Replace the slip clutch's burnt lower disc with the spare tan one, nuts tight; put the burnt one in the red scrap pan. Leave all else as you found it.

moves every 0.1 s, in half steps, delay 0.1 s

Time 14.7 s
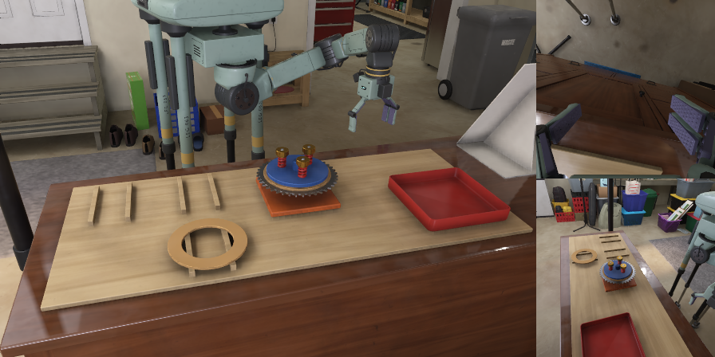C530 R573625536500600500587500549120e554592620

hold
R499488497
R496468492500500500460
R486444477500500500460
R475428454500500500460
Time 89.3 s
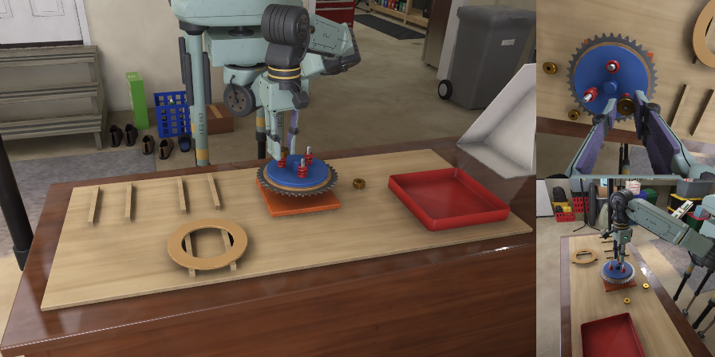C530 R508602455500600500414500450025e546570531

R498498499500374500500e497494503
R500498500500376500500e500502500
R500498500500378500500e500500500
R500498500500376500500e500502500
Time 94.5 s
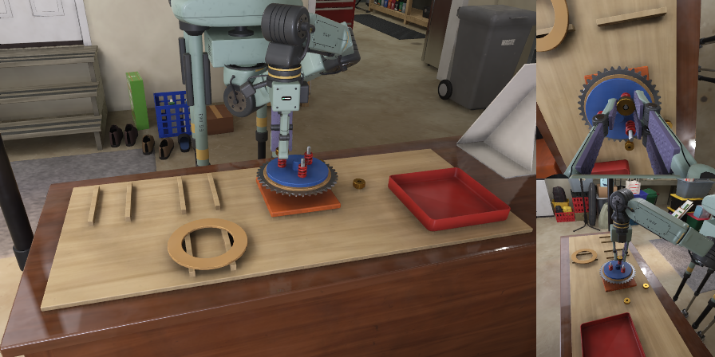C530 R508602455500600500481500598025e545570532

R500500500500378500500e501504496
R500500500500376500500e501504498
R500500500500378500500e500498500
R498500499500378500500e500498500
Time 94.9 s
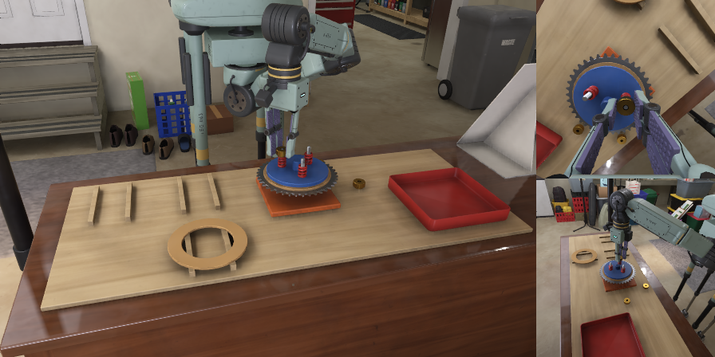C530 R508602455500600500412500547025e546571531

R498500499500376500500e499496502
R500500500500376500500e501502498
R500500500500374500500e499500502
R500500500500376500500e501502498
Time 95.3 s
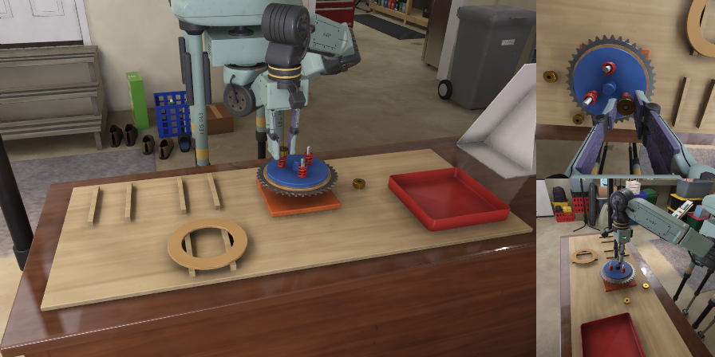C530 R508601455500600500413500450025e545570532

R500500500500376500500e501502498
R498500499500378500500e500500500
R500500500500376500500e497498501
R500500500500374500500e497496501
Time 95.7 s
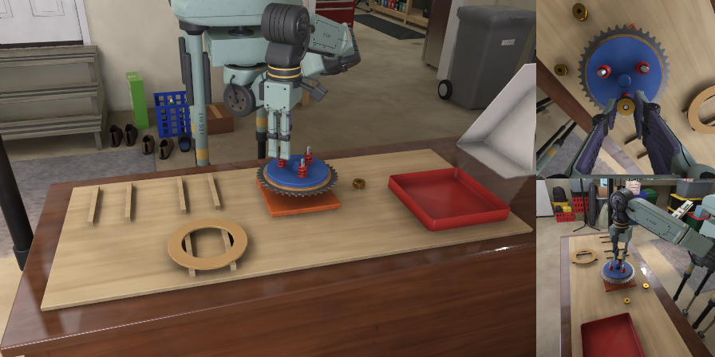C530 R508601455500600500474500403025e546570531

R500500500500376500500
R500500500500384500510e493482508
R500500500500426500509
R500500500500472500500
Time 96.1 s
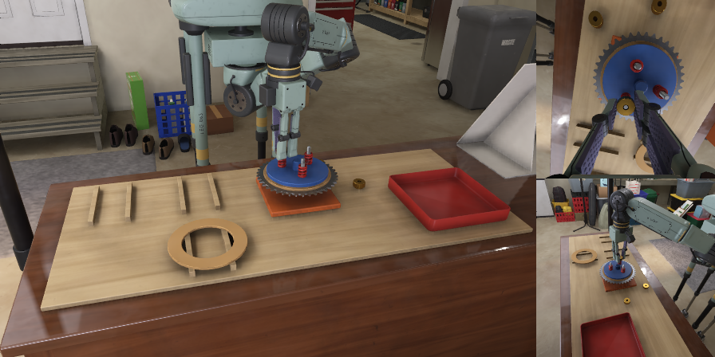C530 R507601455500600500555500417027e544568533

hold
R500500500500508500500
R500500500500550500500
R500500500500596500500
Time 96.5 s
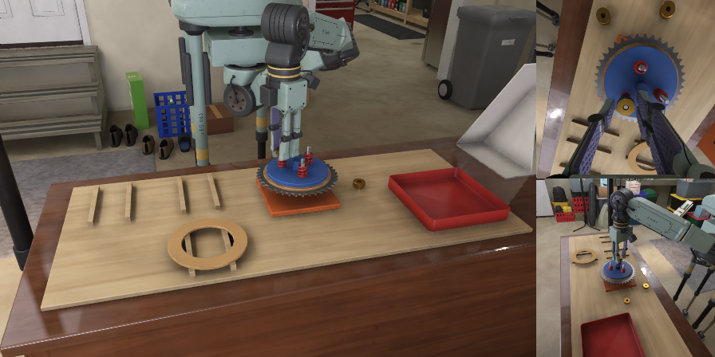C530 R508601455500600500555500416034e544567533

R500500500500620500500e512540476
R500500500500624500500
R500500500500622500500
R500500500500624500500
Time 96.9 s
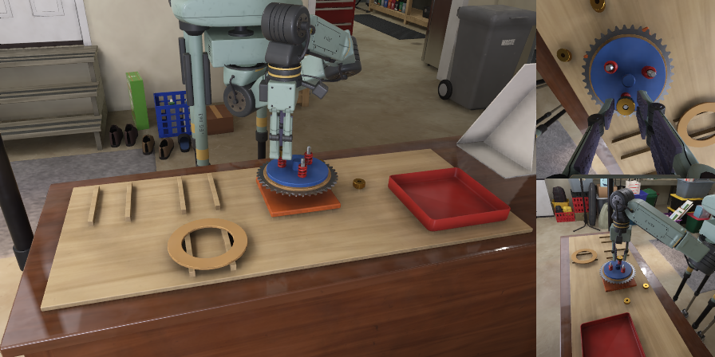C530 R508601455500600500473500404034e547574529

R500500500500624500500e502520486
R501502498500622500500e500506494
R500500500500626500500
R500500500500622500500e499498502
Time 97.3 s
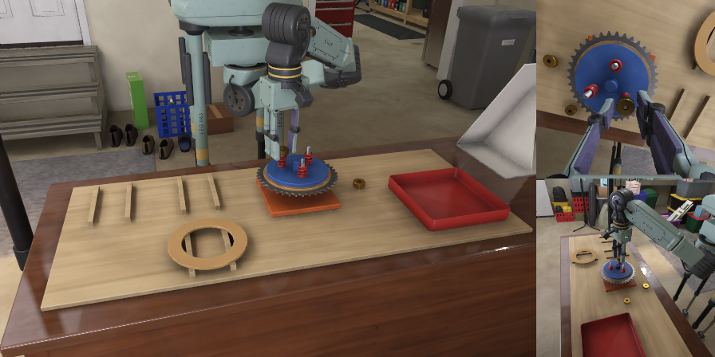C530 R508601455499600500404500471034e547579526

R500500500500624500500
R500500500498624499500e499496502
R500500500500624500500
R500500500500624500500e499492504
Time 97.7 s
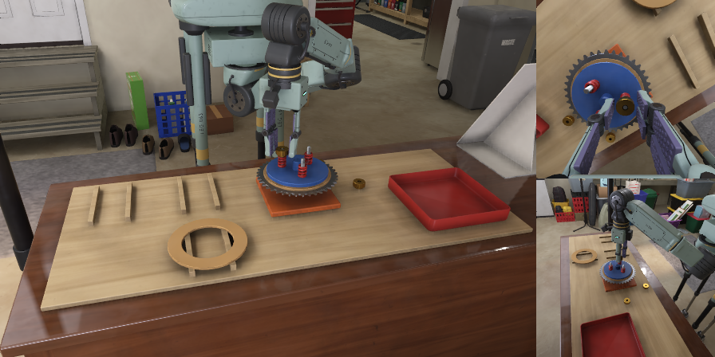C530 R508601455500600500412500548034e547579526

R500500500500624500500
R500500500498624499500e501496504
R500500500500624500500e500500500
R500500500500624500500e500500500
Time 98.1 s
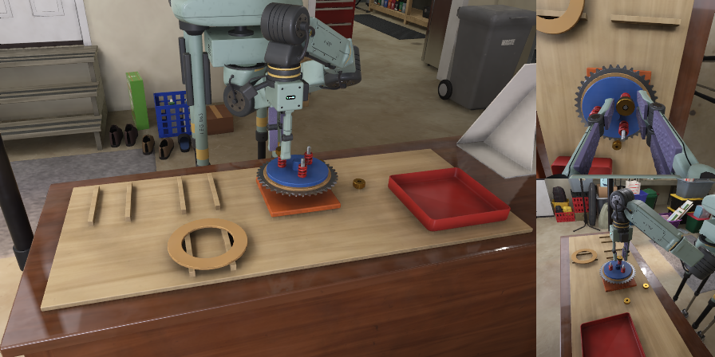C530 R508601455500600500483500598034e547579526

R500500500500624500500e500500500
R500502500500626500500e500500500
R500500500500624500500e499496502
R500500500500624500500
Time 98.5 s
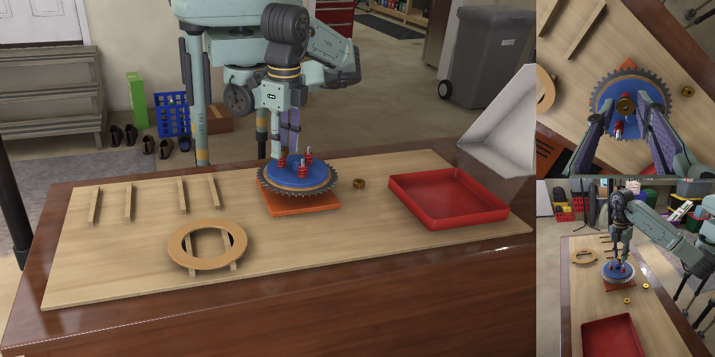C530 R508601455500600500566500575034e547579526

R500500500500624500500e499496502
R500500500500614500482
R500498500500572500500
R500500500500528500500
